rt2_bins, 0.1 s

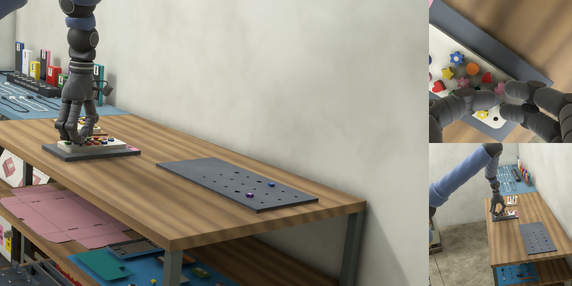R 631 -486 40, 1 0 -100, -86 51 -1, 5, tips 0 -16 159, 15 13 161, -15 10 159. Base. Camera -1002 -502 429, 95 -20 -22, -18 -98 9

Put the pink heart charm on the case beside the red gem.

0 128 128 127 128 128 128 255 128 128 128 128 128 128 128 128 128 128 128 128
